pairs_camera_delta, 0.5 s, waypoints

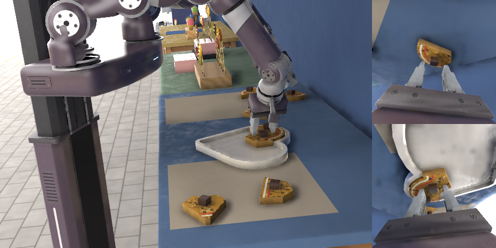R 217 12 1359, -2 68 74, -98 13 -14, 44. L 385 -149 1795, 44 89 -13, 73 -27 63, 44. Base. Camera 498, -9 -95 -31

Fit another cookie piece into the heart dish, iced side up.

R: position x=+22 y=-53 z=+42 rotation rx=-0.6 ry=+5.6 rz=+1.5 | L: position x=+0 y=+0 z=+0 | base forward=+0 left=+0 turn_left=+0.0
